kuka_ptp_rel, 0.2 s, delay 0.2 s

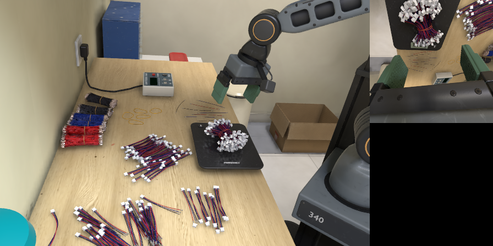R joints 73 -9 126 0 49 40, 163 -333 164, 7 -23 -97, 92 -37 15, 94. Torso joints 342. Camera 848 30 523, -69 -51 -51, -63 77 8

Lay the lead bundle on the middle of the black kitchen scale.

END
